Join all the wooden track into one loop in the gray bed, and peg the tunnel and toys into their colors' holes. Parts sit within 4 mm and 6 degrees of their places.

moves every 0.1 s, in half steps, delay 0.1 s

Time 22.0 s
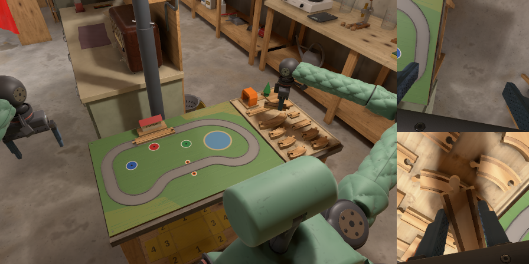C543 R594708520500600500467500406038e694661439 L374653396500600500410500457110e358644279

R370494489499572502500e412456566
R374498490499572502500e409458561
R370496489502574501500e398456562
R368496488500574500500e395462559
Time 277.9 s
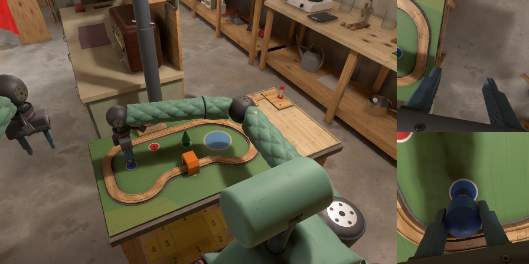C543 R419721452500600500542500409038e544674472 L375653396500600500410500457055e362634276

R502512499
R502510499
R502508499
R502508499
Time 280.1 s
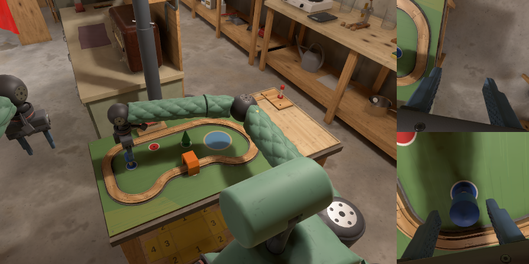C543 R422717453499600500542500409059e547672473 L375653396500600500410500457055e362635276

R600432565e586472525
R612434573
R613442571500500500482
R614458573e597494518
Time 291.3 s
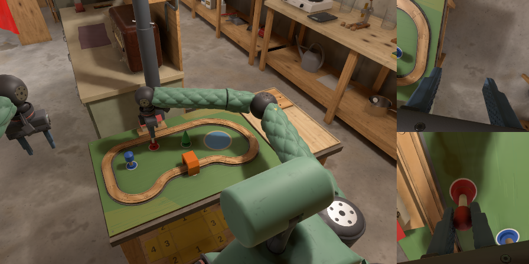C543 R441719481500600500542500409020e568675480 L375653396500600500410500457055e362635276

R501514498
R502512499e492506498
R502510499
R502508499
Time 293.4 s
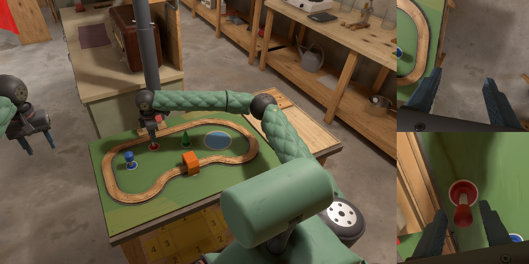C543 R441722481500600500542500409042e568677480 L375653396500600500410500457055e362635276

R504418495e489466495
R507414492e487460494
R515410477e495458494
R526414462e501466496
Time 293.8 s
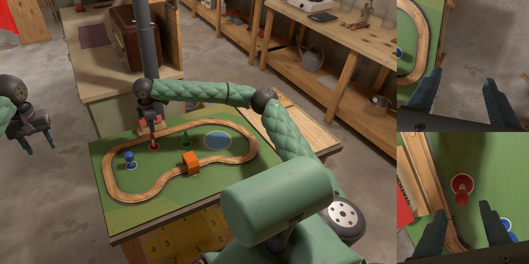C543 R442706480500600501542501409042e568669479 L375653396500600500410500457055e362635276

R533416451e511466497
R536428448
R528452462
R514476479
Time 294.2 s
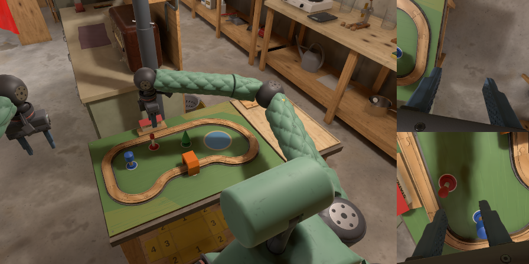C543 R448690470499600501542501409042e572660479 L375653396500600500410500457055e362635276

R505490491
R503494497
hold
hold
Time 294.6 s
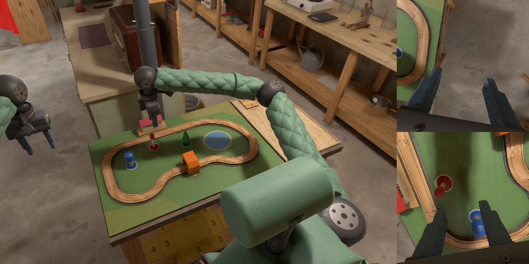C543 R449688469500600501542501409042e572659479 L375653396500600500410500457055e362635276

hold
hold
hold
hold
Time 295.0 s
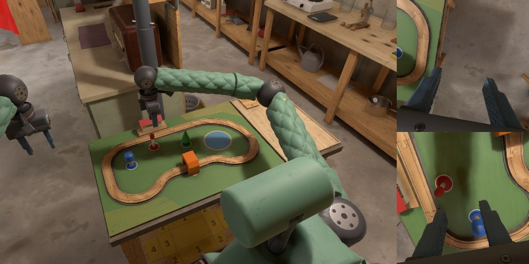C543 R449688469500600500542501409042e573659479 L375653396500600500410500457055e362635276

hold
hold
hold
hold
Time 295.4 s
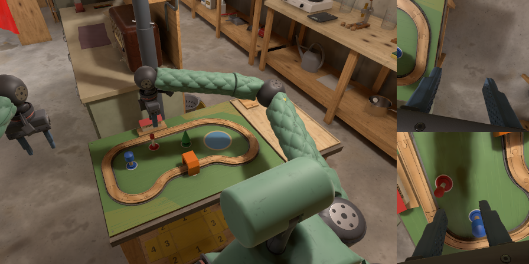C543 R449688469500600500542500409042e573659479 L375653396500600500410500457055e362635276

done
